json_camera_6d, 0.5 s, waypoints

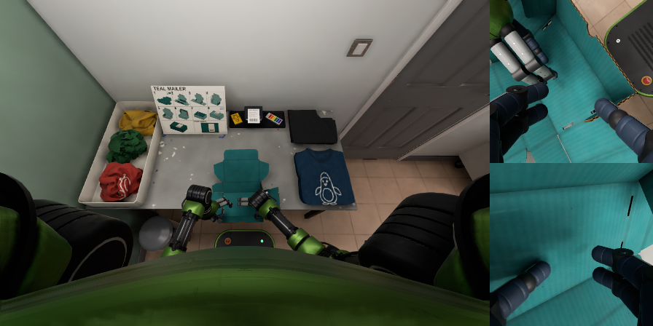R 2 212 992, -54 21 82, -84 -13 -52, 40, tips 0 -29 145, 12 28 147, -12 28 147. L -97 227 890, 51 21 84, -54 83 12, 45, tips 0 32 146, 12 -30 147, -12 -30 147. Base. Head 0 65. Camera 1022, 0 -43 -90
{"right": {"position": [0.002, 0.212, 0.992], "rotation": [-0.002, 0.970, -0.244, -0.843, -0.133, -0.522], "gripper": 0.040, "thumb": [0.000, -0.029, 0.145], "index": [0.012, 0.028, 0.147], "middle": [-0.012, 0.028, 0.147]}, "left": {"position": [-0.097, 0.227, 0.890], "rotation": [0.675, 0.511, -0.533, -0.537, 0.835, 0.119], "gripper": 0.045, "thumb": [0.000, 0.032, 0.146], "index": [0.012, -0.030, 0.147], "middle": [-0.012, -0.030, 0.147]}, "base": [0.000, 0.000, 0.000], "head": [0.002, 1.131]}

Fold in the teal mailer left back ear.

{"right": {"position": [0.006, 0.217, 0.999], "rotation": [0.000, 0.968, -0.250, -0.844, -0.134, -0.519], "gripper": 0.065, "thumb": [0.000, -0.055, 0.147], "index": [0.012, 0.029, 0.147], "middle": [-0.012, 0.028, 0.147]}, "left": {"position": [-0.152, 0.153, 0.948], "rotation": [0.311, 0.813, -0.493, -0.645, 0.561, 0.519], "gripper": 0.045, "thumb": [0.000, 0.032, 0.146], "index": [0.012, -0.031, 0.147], "middle": [-0.012, -0.031, 0.147]}, "base": [0.000, 0.000, 0.000], "head": [0.001, 1.128]}
